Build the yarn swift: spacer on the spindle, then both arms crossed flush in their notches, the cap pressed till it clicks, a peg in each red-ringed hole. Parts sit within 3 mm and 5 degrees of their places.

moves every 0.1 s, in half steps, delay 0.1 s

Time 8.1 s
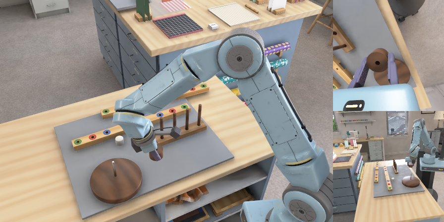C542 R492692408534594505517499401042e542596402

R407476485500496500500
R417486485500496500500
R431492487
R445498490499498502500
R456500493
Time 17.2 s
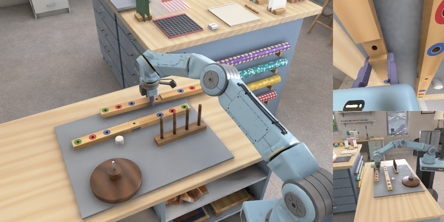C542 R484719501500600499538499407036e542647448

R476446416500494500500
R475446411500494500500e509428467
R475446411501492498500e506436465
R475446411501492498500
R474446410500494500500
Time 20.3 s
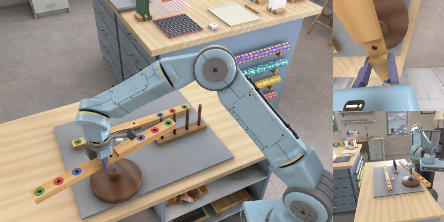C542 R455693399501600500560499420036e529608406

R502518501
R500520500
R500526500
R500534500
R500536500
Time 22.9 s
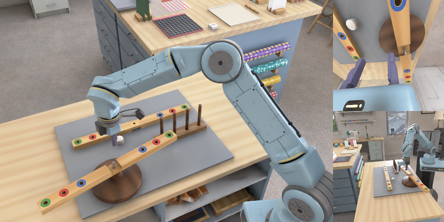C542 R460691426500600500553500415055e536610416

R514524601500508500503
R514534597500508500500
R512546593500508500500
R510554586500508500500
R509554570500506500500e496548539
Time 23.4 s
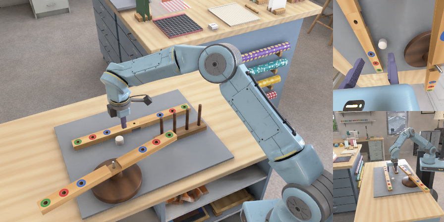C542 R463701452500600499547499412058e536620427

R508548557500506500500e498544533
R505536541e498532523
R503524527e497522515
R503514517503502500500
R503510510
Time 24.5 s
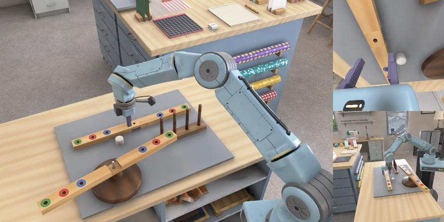C542 R465711463501600500544500410058e535629434

R496538502
R495540504500500500496
R497536505
R499528504
R499516502
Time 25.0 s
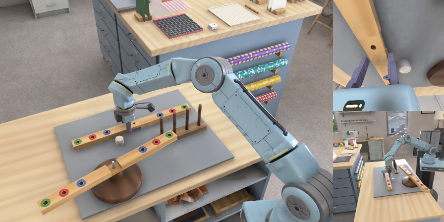C542 R464720463500600499544499410046e533635435

hold
hold
R502498501500500500460
R500500500500500500460
R500500500500500500460
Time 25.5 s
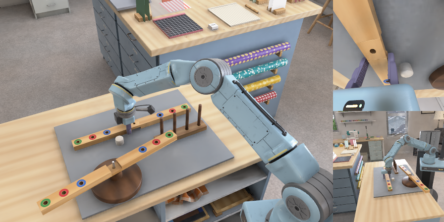C542 R464722464500600500544500410045e532635435

R500500500500500500464
hold
hold
hold
hold
R500484500498504499500
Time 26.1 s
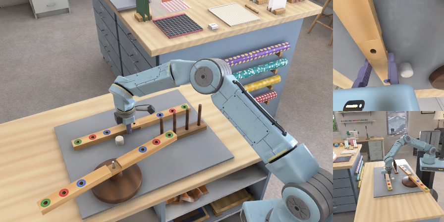C542 R464722464500600500544500410036e532635435

R500464500500510500500
R500434500500516500500
R501412498501522498500
R501398498501524498500e511454478
R500394497500526500500
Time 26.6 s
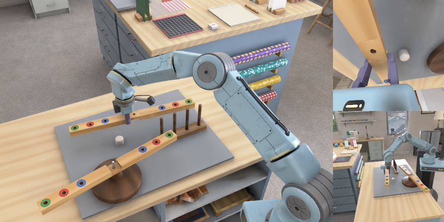C542 R464703463501600500528499404036e534626431

R500392500500528500500
R500392497500526500500
R500390497500528500500
R500396493500530500500
R494404474500532500500
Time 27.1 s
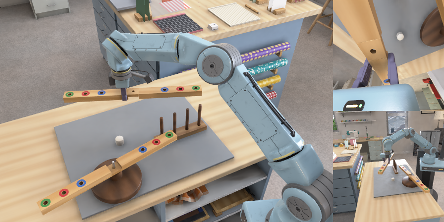C542 R464677463500600499504499400036e535618425

R488416455500532500500
R482438436500534500500
R479460419500534500500e498470459
R478480403501532498500e499470457
R475494398500530497500e495472455
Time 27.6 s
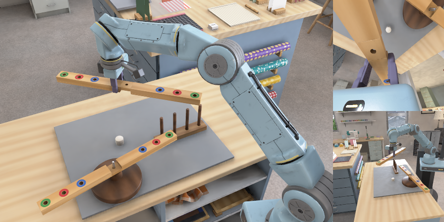C542 R460660447500600500471500404036e534610415

R473506397498532499500
R476520404500532500500
R479538413500534500500
R481554427498534499500
R485570445498532499500
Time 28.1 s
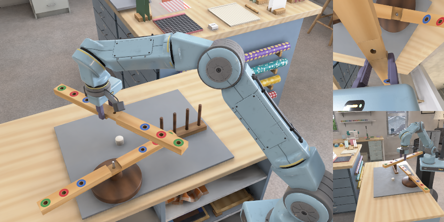C542 R453668419500600500440500420036e532604402

R490578459500530500500
R494574471500524500500
R497564480500520497500
R498550489500516497500
R497540490500512500500
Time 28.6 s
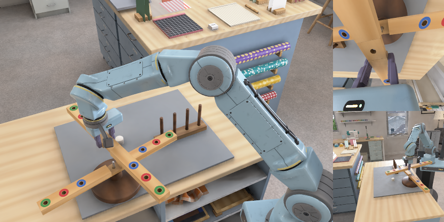C542 R451685412500600500424500435036e528606400

R497528493500508500500
R499520494498506499500
R500512497498504499500
R501506498500502500500
hold
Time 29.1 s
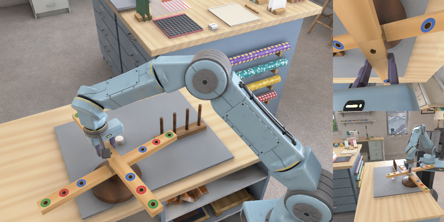C542 R451692411500600499420500440036e525609399

R500498500
hold
hold
R502510501e499506509
R503520502501502498500e497510510
R503522502e495510507
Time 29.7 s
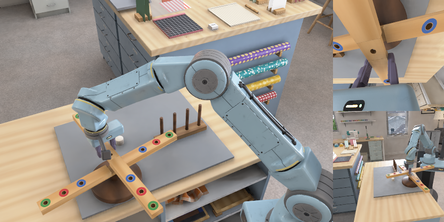C542 R451694411500600500420500440036e525609400

R501520498e493508503
R500524500
R498528499
R498524499
R500520500
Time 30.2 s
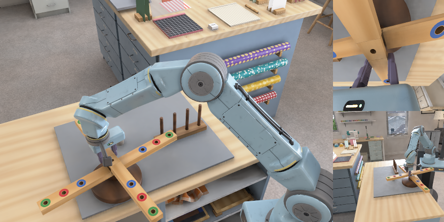C542 R451701411501600500420501440036e523612401

R500516500
R500514500
hold
hold
R500498500
R500494500
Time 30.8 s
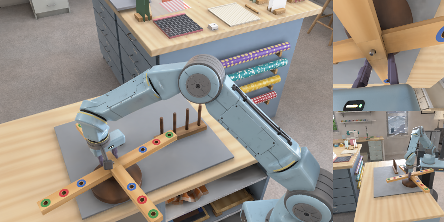C542 R451704411501600500420501440036e522613402

R500496500500500503500
R500500500
R500504500
R500506500
hold
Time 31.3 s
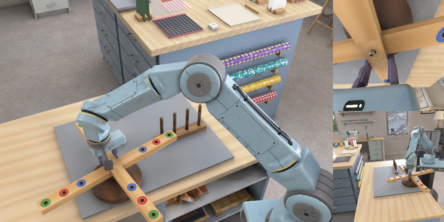C542 R451704411500600500420500440036e522613402

hold
hold
R500506500
R500514500
hold
R500502500
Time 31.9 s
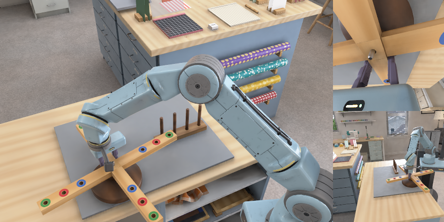C542 R451706411500600500420500440036e522614402

hold
hold
R500502500500500500511
hold
R500502500
hold
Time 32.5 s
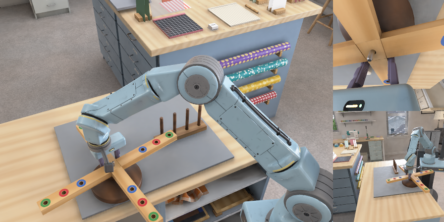C542 R451706411500600500420500440047e521614402

hold
hold
R497484498500500500504
R496466502500500500505
R500454527500498500500
R504452560500496500500
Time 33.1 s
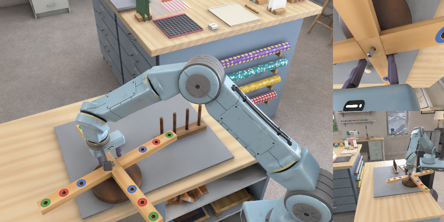C542 R450702411500600500420500440052e523612402

R508462585498494499500
R509478597498492499500
R508510599500494500500
R506538591500494500500e497544552
R506554571500494500500e495546548
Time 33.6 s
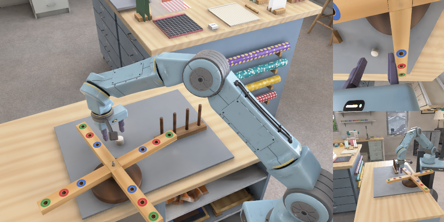C542 R452697435500600500423500436052e525618413

R504554552500496500503
R503544537500496500500
R501532526
R501520516
R501510508
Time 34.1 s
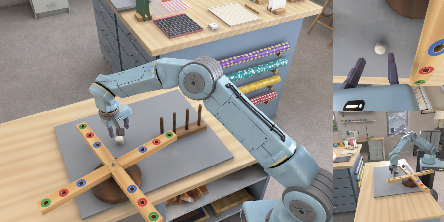C542 R453709447501600499426500433055e523627420

hold
hold
R498500499
hold
R500502500500500500496
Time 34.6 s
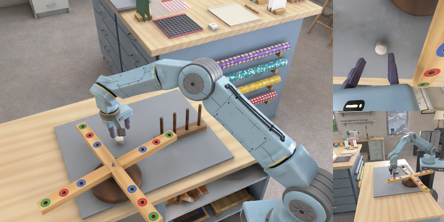C542 R453710447501600499426500433055e523627420

R499514502
R499528502500500500491
R500538503
R503540502500500500495
R505536503
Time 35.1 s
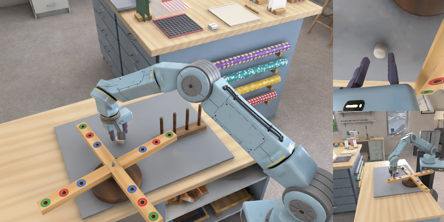C542 R453715448501600499426500433045e522629421

R503526502
R502514501
hold
hold
R500500500500500500460
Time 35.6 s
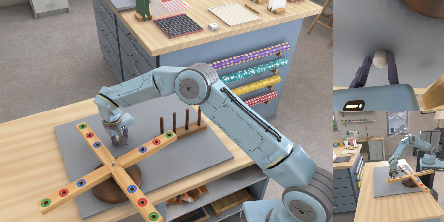C542 R454721448501600499426500433040e521632422

R500500500
hold
hold
hold
hold
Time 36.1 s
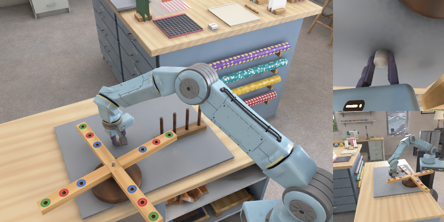C542 R454721448501600499426500433029e521632422

hold
hold
R501482496
R501462488
R503442465
R502432442
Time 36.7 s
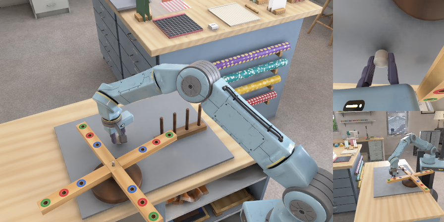C542 R454714445500600499426500433029e523626419

R504424426
R504422422e522438459
R505428417
R506438416
R503454416
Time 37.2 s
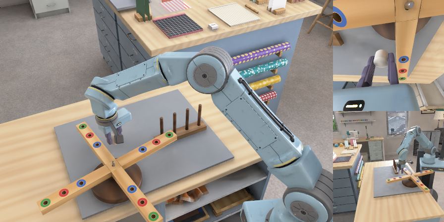C542 R455696426500600499426500433029e527613410

R504472426
R503486438
R503492448
R501496464
R501498474
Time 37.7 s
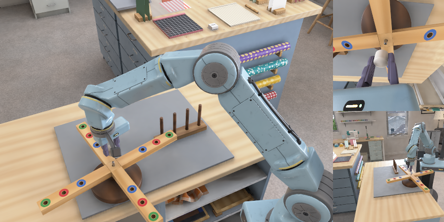C542 R456690408501600499426500433029e530605400

R502498484
R501500491
R501502496
R500500497
hold
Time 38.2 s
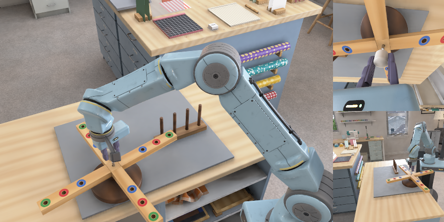C542 R456689405501600499426500433029e530603398

hold
R502514501
R500526503
R499528502
R500522500
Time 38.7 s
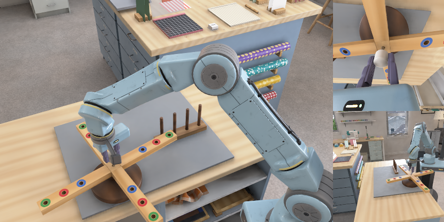C542 R456693405501600499426500433029e529604398

R500518500
R500516500e497508508
R500510500e500506507
Re500502503
hold
